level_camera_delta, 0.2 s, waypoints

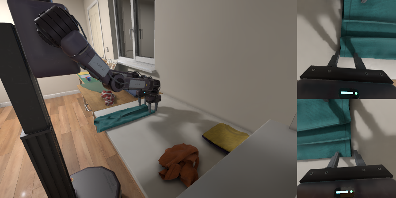R 27 482 918, -6 100 -4, 83 8 55, 46. L -56 481 1037, -6 100 -4, -83 -7 -56, 46. Base. Camera 1305, 0 39 92, 100 1 0

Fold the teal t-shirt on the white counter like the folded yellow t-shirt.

R499504499 L500503500 B500500500
